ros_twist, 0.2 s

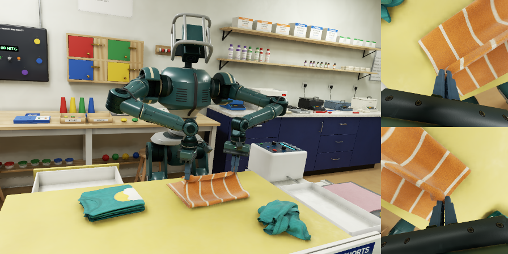R 426 -126 901, 2 2 -100, 81 -59 1, 4. L 407 112 905, 4 -2 -100, -67 -74 -1, 3. Base. Camera 1398 -563 1368, -89 39 -23, 39 92 8

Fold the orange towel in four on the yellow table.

right_twist: {linear: {x: -0.129, y: -0.013, z: -0.016}, angular: {x: -0.09, y: 0.06, z: 0.22}}
right_gripper: {position: 0.001}
left_twist: {linear: {x: -0.130, y: -0.012, z: -0.016}, angular: {x: 0.09, y: 0.07, z: -0.23}}
left_gripper: {position: 0.000}
cmd_vel: {linear: {x: 0.000, y: 0.000}, angular: {z: 0.00}}
